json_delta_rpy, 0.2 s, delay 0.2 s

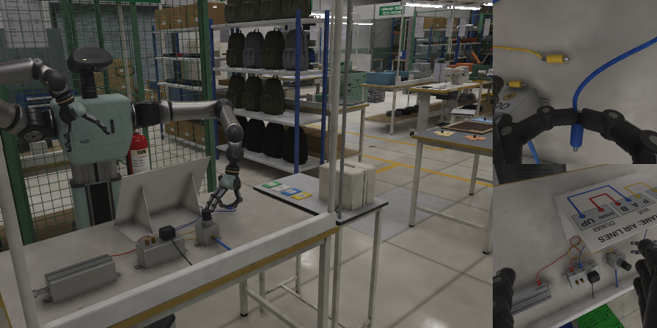R 288 -61 419, 0 34 -94, 0 94 34, 126, tips 0 -75 145, 23 74 147, 0 74 147, -23 74 147. L 458 424 84, 12 -26 -96, 3 97 -26, 1, tips 0 14 128, 23 -80 144, 0 -5 130, -23 -77 145. Base. Camera 1862 -260 754, -84 47 -29, 49 87 -2

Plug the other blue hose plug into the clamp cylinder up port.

{"left": {"position": {"x": 1.7, "y": -56.9, "z": 1.5}, "rotation": {"roll": -1.3, "pitch": 0.5, "yaw": 0.0}, "grip": 0.00, "middle": {"middle_x": 0.0, "middle_y": 1.2, "middle_z": -0.5}}}
